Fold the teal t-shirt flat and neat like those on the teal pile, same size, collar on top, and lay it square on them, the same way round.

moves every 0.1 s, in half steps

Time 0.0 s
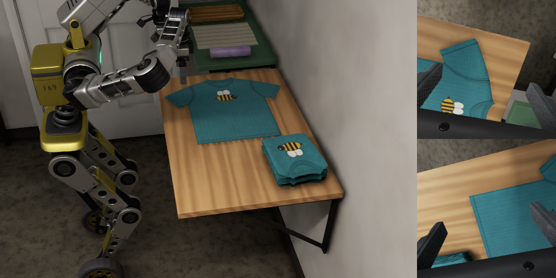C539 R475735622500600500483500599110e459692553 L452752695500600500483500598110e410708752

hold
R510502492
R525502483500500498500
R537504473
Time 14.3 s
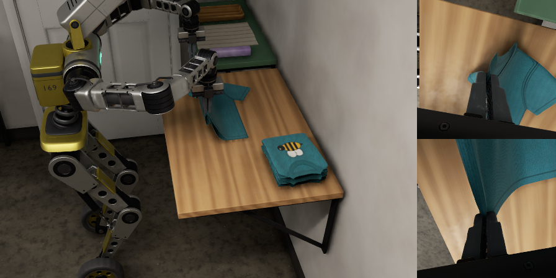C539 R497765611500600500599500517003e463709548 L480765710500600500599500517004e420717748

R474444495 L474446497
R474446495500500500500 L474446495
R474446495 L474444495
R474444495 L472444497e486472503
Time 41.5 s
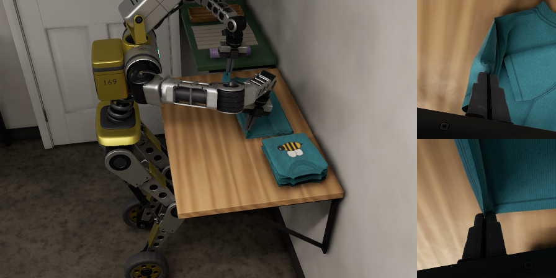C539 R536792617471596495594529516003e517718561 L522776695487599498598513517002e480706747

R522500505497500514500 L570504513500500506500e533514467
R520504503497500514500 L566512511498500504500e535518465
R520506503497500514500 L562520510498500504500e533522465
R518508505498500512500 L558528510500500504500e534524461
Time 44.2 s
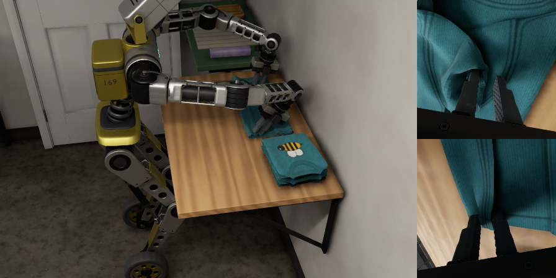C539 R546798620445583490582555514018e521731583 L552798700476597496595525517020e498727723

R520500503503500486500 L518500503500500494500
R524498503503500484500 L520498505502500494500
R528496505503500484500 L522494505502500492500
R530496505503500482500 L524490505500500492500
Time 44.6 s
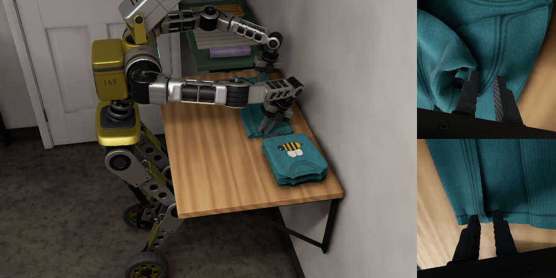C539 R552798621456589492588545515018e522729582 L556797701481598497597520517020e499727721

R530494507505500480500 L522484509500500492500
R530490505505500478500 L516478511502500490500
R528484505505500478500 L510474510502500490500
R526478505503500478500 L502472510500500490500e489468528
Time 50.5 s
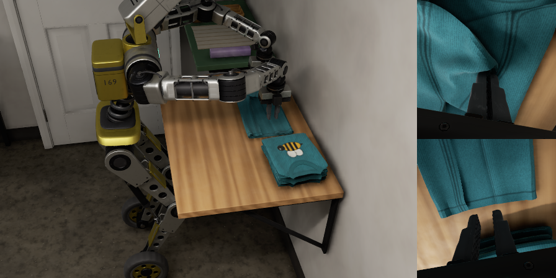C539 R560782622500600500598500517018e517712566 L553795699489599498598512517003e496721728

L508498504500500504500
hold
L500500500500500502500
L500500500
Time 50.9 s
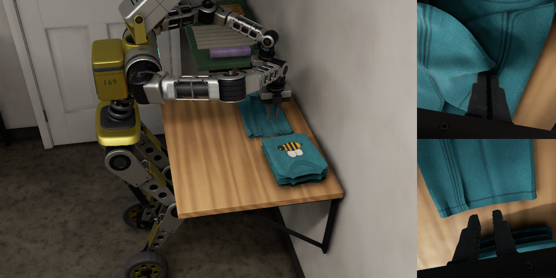C539 R560782622500600500598500517018e517712566 L554795699486599498598514517003e497722726

hold
L500502502500500502500
L500506504498500512500
L500512506497500520500
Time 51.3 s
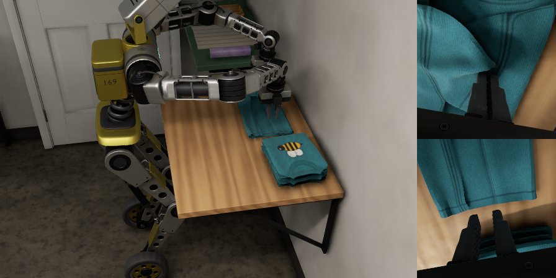C539 R560782622500600500598500517018e517712566 L554795700482598497597518517003e497724724

L500514504497500518500
L498512504498500512500
hold
hold
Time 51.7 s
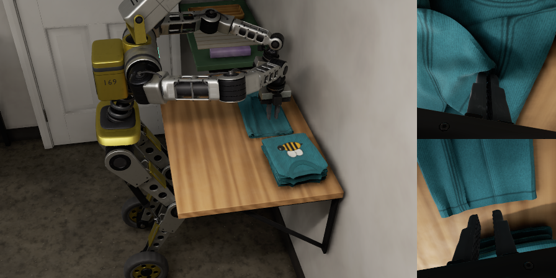C539 R560782622500600500598500517018e517712566 L554798700473596495595527517003e500729717

L500500500
hold
hold
L500500500500500500512
hold
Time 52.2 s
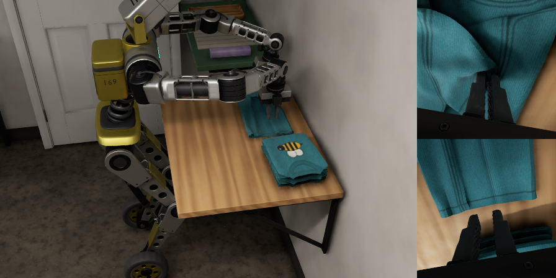C539 R560782622500600500598500517018e517712566 L554798700473596495595527517015e500729718

hold
hold
hold
L506500502500500496500
L512500502502500490500
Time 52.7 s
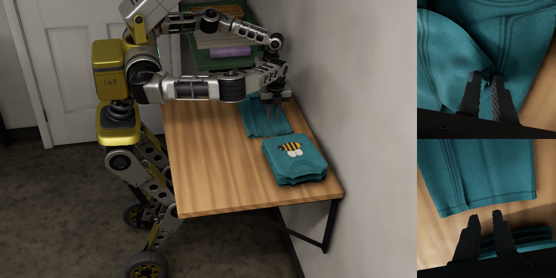C539 R560782622500600500598500517018e517712566 L554798701474597495595526517015e500728718

L514500505502500488500
L516500505502500488500
L520500505502500488500
L520498507502500488500
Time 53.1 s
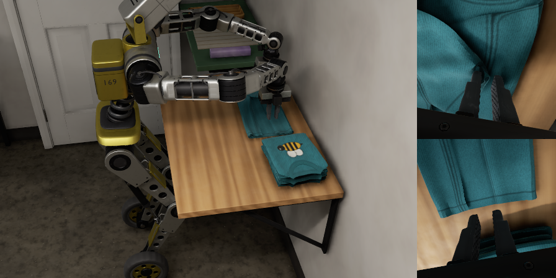C539 R560782622500600500598500517018e517712566 L558798702484599497597516517015e499727720

L522496507502500488500
L522492507500500488500e500486504
L518488509500500488500
L512482512502500488500
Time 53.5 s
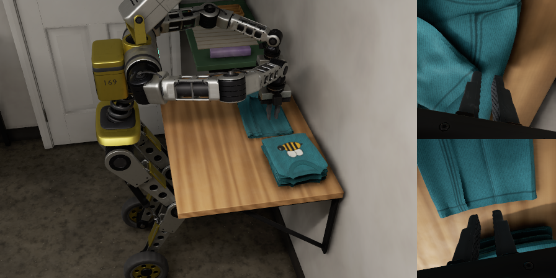C539 R560783622500600500598500517018e517712566 L563796703493600498598507517015e498724722

L506478512502500488500
L500476512502500488500
L496476510
L494476510
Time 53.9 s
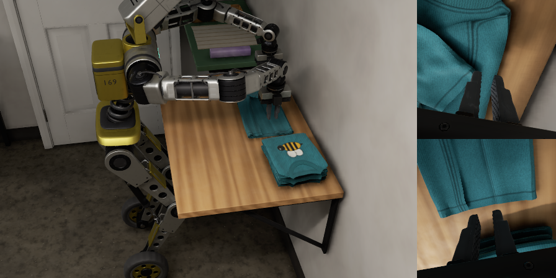C539 R560782622500600500598500517018e517712566 L562790706500600500598500517015e496720728

L492476510
L490478510
L488478510
L488480510
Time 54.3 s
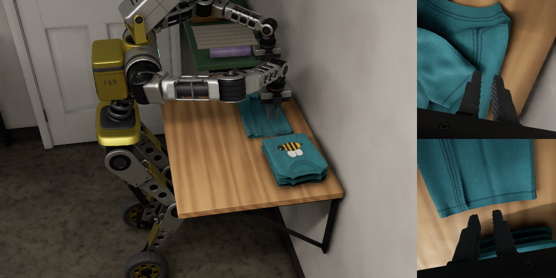C539 R560782622500600500598500517018e517712566 L560785708500600500598500517015e494716731

L490482510
L492482508
L492484508
L492486508
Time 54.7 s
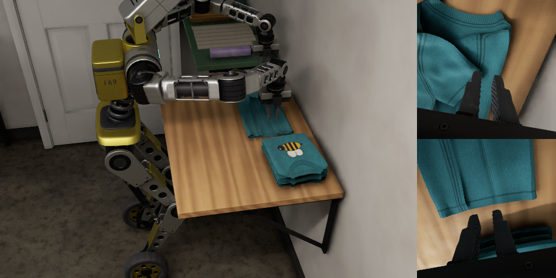C539 R560782622500600500598500517018e517712566 L558782710500600500598500517015e492714734

L492488506
L494490506
hold
L500498500
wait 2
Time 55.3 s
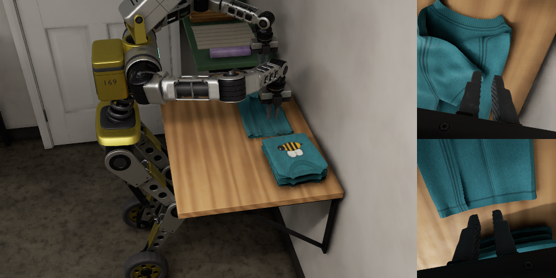C539 R560782622500600500598500517018e517712566 L557780711500600500598500517015e490713736

R500490502502508500520 L492494500498494498523e492488510
R500482506504516498500 L484490499498486496500e483482519
R500478512504520498500 L478486499498480494500e477484527
R499476516504522498500 L476488495496478494500e475484527
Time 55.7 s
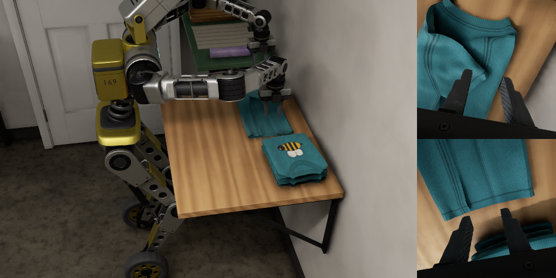C539 R560779623501600502600499508038e517710565 L554778711503600499596498526038e487710740

R501476520506524498500 L474486495496478492500
R501478524506526496500 L470484493496476492500
R501480530506528496500 L468484489494472492500
R501480534506528496500 L466486487494470492500
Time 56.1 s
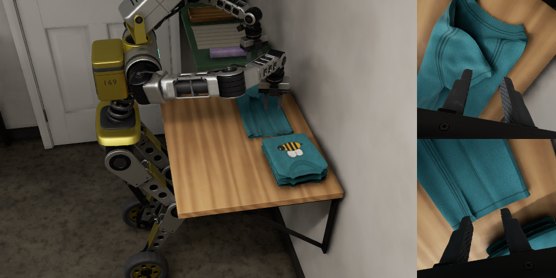C539 R560775628504600506599497490038e517708567 L549775709509600497591493542038e481706746

R501482538508530496500 L465488485494470492500
R502486540508534496500 L465486481494468490500
R502488544508534496500 L465486479494466490500e473478515
R500488546508534496500 L465488477494466490500
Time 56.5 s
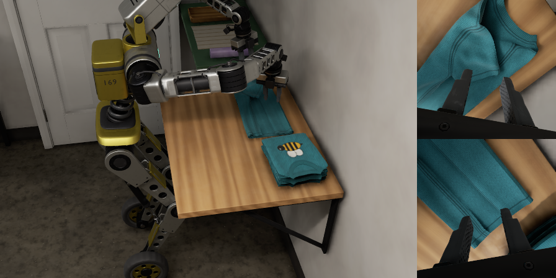C539 R560771637508599510594496466038e518706572 L541772705518598496577489563038e474702751

R500490546508536496500 L465490473494464490500
R502494546508538496500e501486532 L465492469494464490500
R500496546510538496500 L467492467494464490500
R500494548510536496500 L469494465492464488500
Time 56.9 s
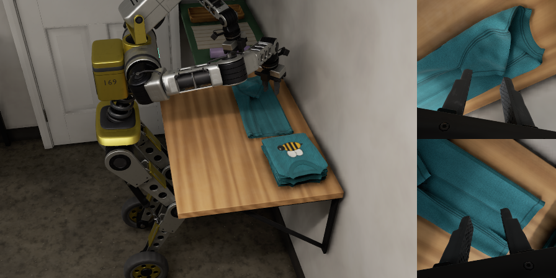C539 R560769647514598513581496441038e518703578 L533770699527596498556486581038e471699752

R500496548508536496500 L471496463492464488500
R500498546508536496500 L473496463494464490500
R498498544508534496500 L478496461494466490500e517476475
R498498544508534496500 L482498459494468490500
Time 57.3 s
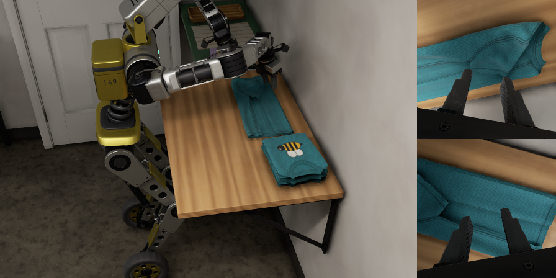C539 R560769659521597515559499419038e518702586 L526769690536593503528486595038e473695748

R498500542508532496500 L486498461494468492500
R498500540506530496500 L489500464494468492500
R499500538506530496500 L491500464494472492500
R499500534506528496500 L493500466494474492500
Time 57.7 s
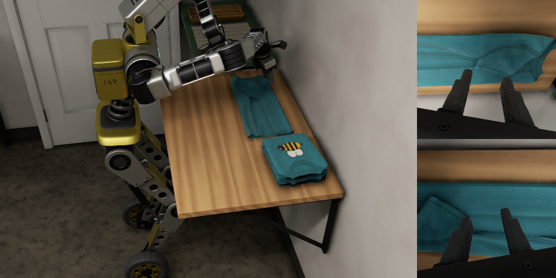C539 R560768667527595514540502409038e517701595 L524768682541591508507488599038e479692740

R499500532506524498500 L497500470496476492500
R499500528506522498500 L499502472496478494500
R497502526506520498500 L501502474496480494500e519494465
R499502522504516498500 L501502478496484494500e515492469
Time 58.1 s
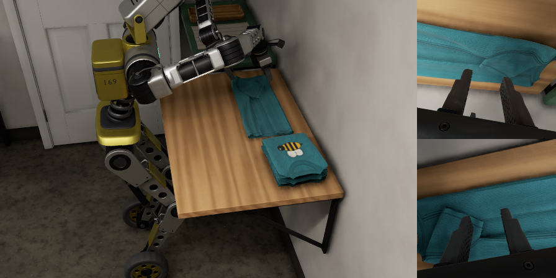C539 R560769673531594513523506403038e516701602 L523769676544589512489492599038e484691732

R500500512502508498500 L500500488
L500500496500498500500
R498500500500500500500
R500500500 L500500500500500500500
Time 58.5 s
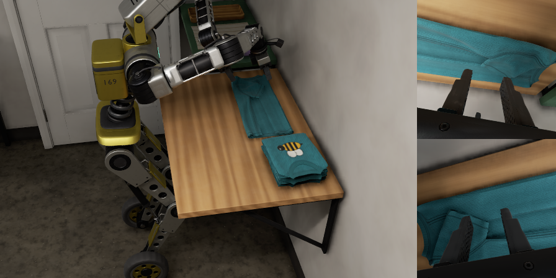C539 R559769676533594512517507402038e516701603 L523769673545588514483493598038e485690730

B499500500
B492500500
B479500500
B464500500
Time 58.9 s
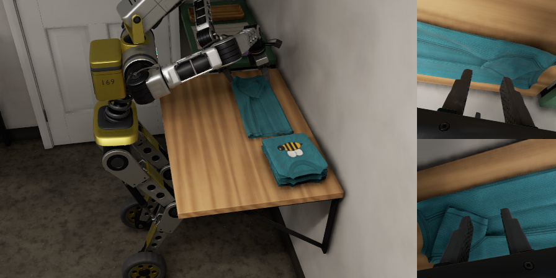C539 R558769675532594512517507402038e512701603 L521769673545588514483493598038e481690729

B452500501
B444500501
B442500501
B446500500
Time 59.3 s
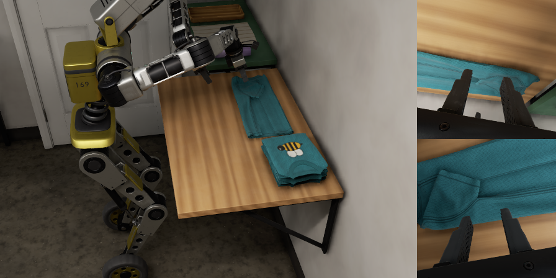C539 R532769671533594513517507402038e489701599 L496769669545588514483493598038e458690725

B453500500
B464500500
B477500501
B492500500
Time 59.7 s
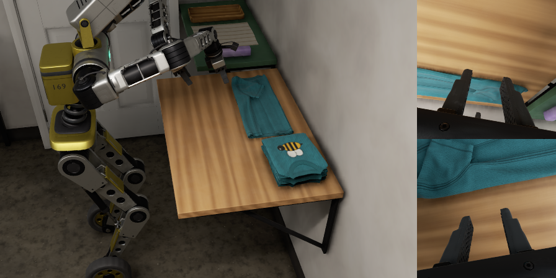C539 R515768669533594513518507402038e472701596 L479768666545588514482493598038e441690722

B500500495
B502500486
B501500476
R498498498 B500500467
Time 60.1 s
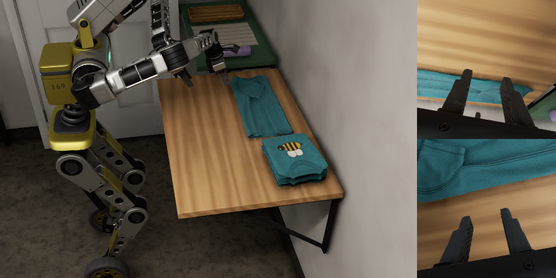C539 R517769663533594511514507401038e471701593 L481769662546588512486493599038e445690720

L500500498 B499500459
R500500498 B499500452
L500500498 B500500445
B500500438
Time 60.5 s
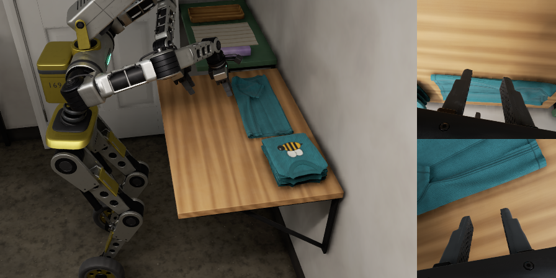C539 R520769646534594507501507400038e464701580 L484769649547588507499493600038e457690709

B500500433
R500500498 B500500428
B500500425
L500500498 B500500422
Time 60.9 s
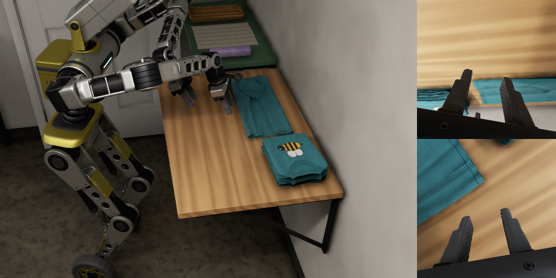C539 R519769612535594499477507403038e451701563 L485769624547588495523493597038e472690691

B500500421
B500500421
B500500422
B500500424
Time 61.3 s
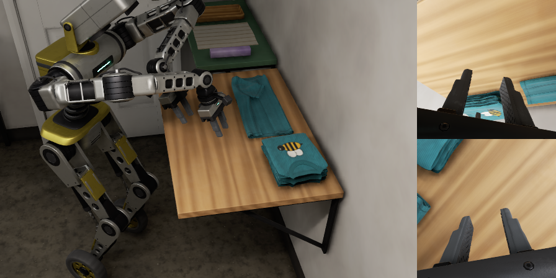C539 R510769579534594490454507411038e432701548 L480769599545588484546493589038e484690667

B500500426
B500500430
B500500436
B500500442
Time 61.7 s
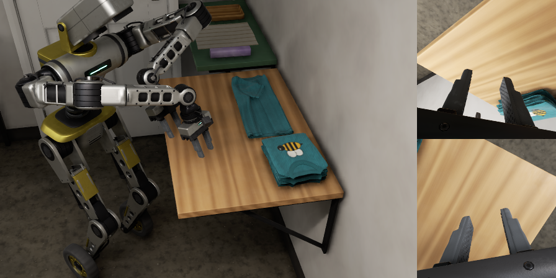C539 R496769553531594483436507423038e412701539 L470769579540588475564493577038e489690644

B500500449
L502500502 B500500456
B500500464
R502500502 B500500473
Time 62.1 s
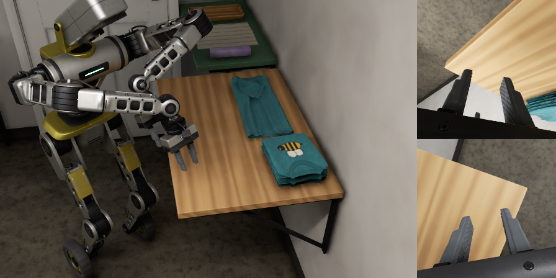C539 R485769539528594480427507432038e399701536 L463769568536588470573493568038e490690629

B500500482
B500500491
R502500502 B505500497
B516500500
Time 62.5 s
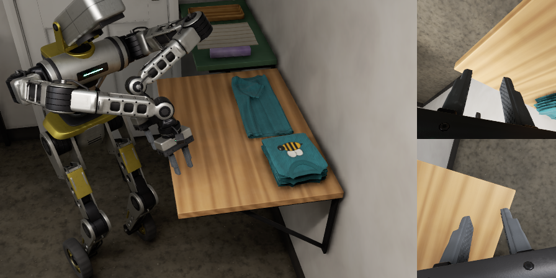C539 R480769534527594478424507436038e397701535 L460769564535588468576493564038e490690625

L502500500 B531500500
L504502498 B545500500
B553500500
B555500500
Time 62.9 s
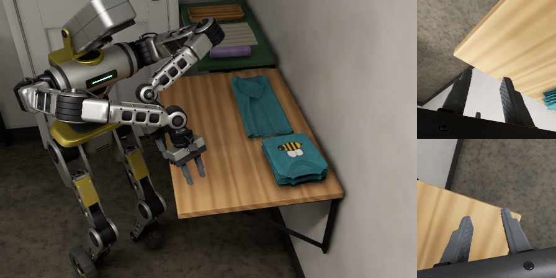C539 R493769520527594478424507436038e408701521 L472769550535588468576493564038e502690611

B552500500
B544500500
B531500499
B515500499
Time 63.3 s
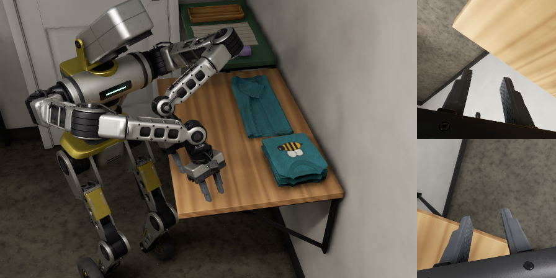C539 R505769506527594478424507436038e421701506 L484769536535588468576493564038e515690596

B504500505
B503500517
B506500526
B506500523
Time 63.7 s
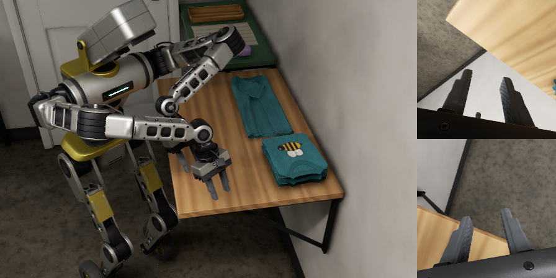C539 R509768507528594479426507433038e427701505 L488768536536588469574493567038e516690599

B503500511
B501500502
B501500501
B501500504
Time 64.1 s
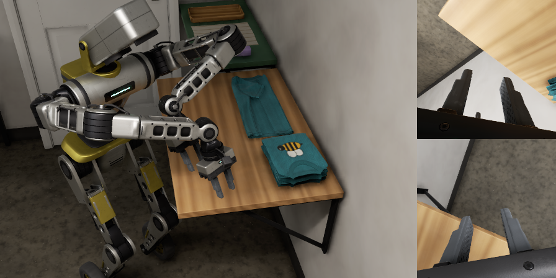C539 R513769509528594480428507431038e429701505 L491769538537588470572493569038e517690601

B501500506
B502500507
B503500508
B503500509
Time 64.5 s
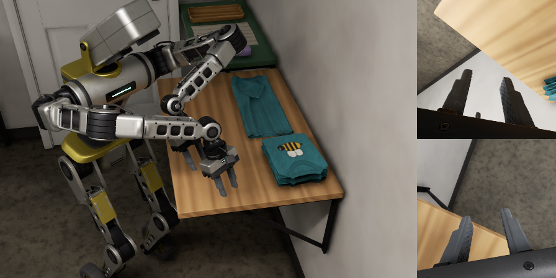C539 R515769511529594480429507430038e432701505 L493769539538588471571493570038e517690602

B503500511
B503500512
B503500513
B503500514
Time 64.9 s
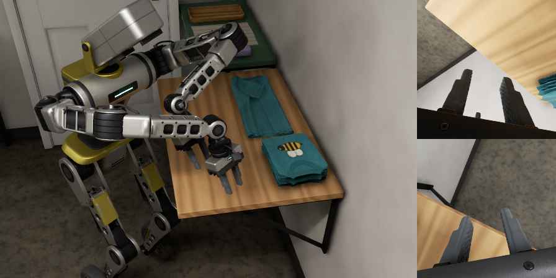C539 R520769513530594481432507427038e436701505 L496769541538588472568493573038e518690605

B504500515
B504500515
B504500516
B504500517
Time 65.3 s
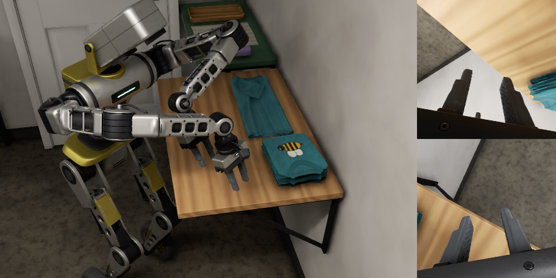C539 R525769517530594483435507424038e442701505 L500769544540588474565493576038e519690609

B505500517
B505500517
B504500517
B504500517
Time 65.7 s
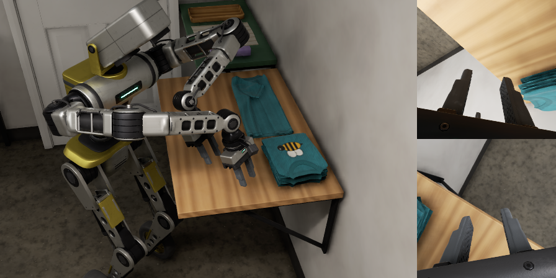C539 R530769522531594484439507421038e448701506 L504769547541588476561493579038e520690614

B504500517
B505500517
B504500516
B504500516
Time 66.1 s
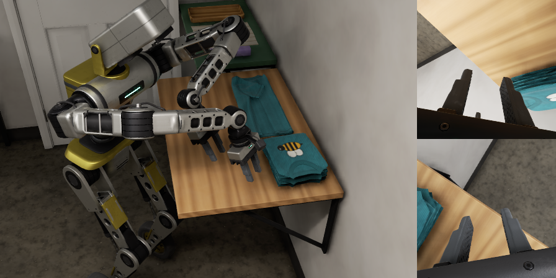C539 R536769528532594486444507417038e455701506 L508769551542588479556493583038e520690618

B504500515
B504500514
B503500513
B503500512
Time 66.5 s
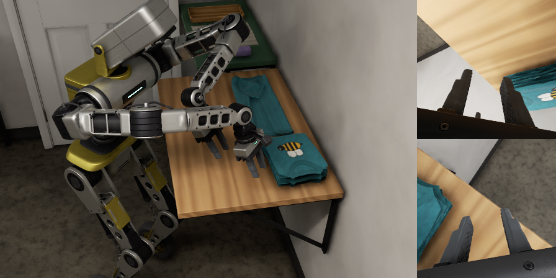C539 R540769532533594488447507415038e460701507 L511769554543588480553493585038e521690622

B503500511
B503500510
B502500509
B502500508
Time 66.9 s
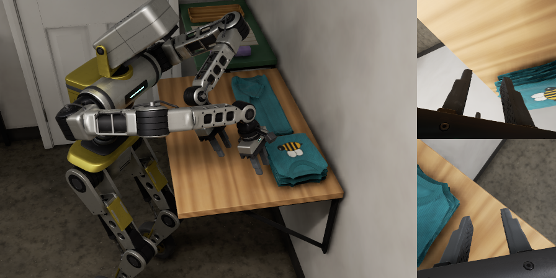C539 R543769536533594489451507413038e464701508 L514769557544588482549493587038e521690625

B502500506
B501500504
B500500503
hold
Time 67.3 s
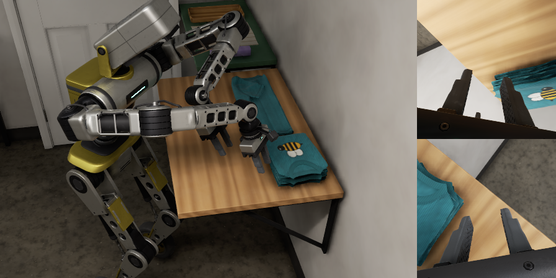C539 R545769538533594489452507413038e465701509 L515769558544588483548493587038e521690626

hold
hold
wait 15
B500500501
B500500507
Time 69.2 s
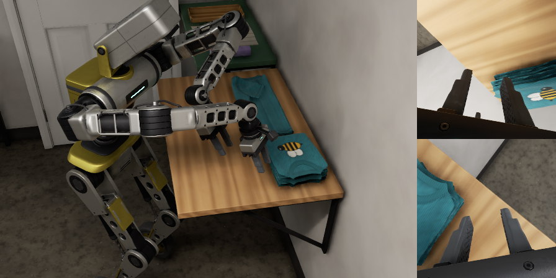C539 R545769538533594489452507413038e465701509 L515769559544588483548493587038e520690626

B501500518
B502500531
R502500502 L502500502 B503500543
B503500553
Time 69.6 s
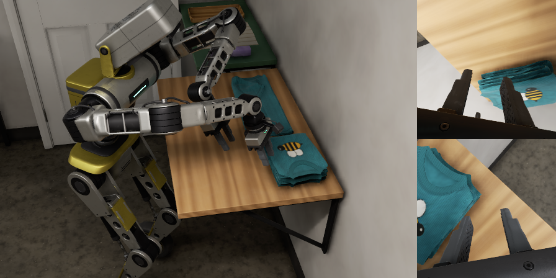C539 R550769549534594492460507409038e473701513 L518769567545588487540493591038e518690635

R500500504 L500500502 B503500561
B504500567
B504500572
B504501574
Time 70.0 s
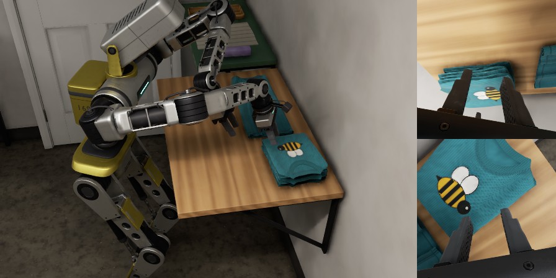C539 R557769576535594499479507402038e490701526 L523769587547588496521493598038e509690654

B504501574
B505500572
L500500500 B504500569
B504500563
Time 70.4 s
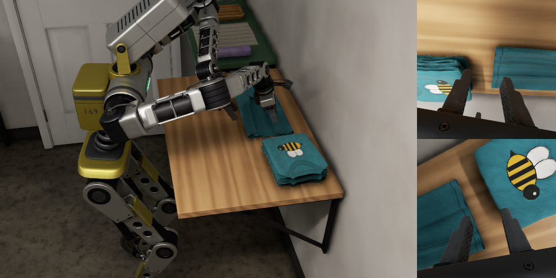C539 R559769608534594507502507400038e505701543 L523769611547588507498493600038e495690672

B503500554
B502500544
L500500498 B502500534
R500500498 L500500498 B502500522
